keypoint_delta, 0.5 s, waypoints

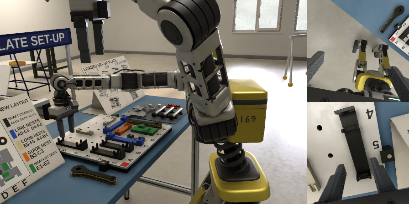R -368 458 1038, 0 100 0, -48 0 -88, 42. L -143 90 648, 0 100 0, 6 0 100, 110. Base. Camera 1403, -1 31 95, 100 4 0

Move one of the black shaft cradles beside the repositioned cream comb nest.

R500546497497500502499500500 L500500500
